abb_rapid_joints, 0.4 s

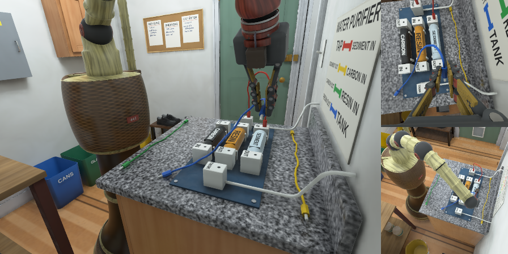R joints 9 51 16 53 27 70 60, 789 4 229, -6 45 -89, 99 16 1, 14. Torso joints 450. Base. Camera 955 -460 357, -62 70 -36, 76 64 -6
MoveAbsJ [8.9,51.5,15.9,52.9,27.5,69.8,59.7], vmax, fine, tool0;
g_MoveTo 14.2;
Set_torso [450.3];
Set_base [0.0,0.0,0.0];

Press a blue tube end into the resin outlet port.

MoveAbsJ [16.1,55.5,19.4,54.6,49.7,80.6,46.2], vmax, fine, tool0;
g_MoveTo 0.0;
Set_base [0.1,-0.1,0.0];
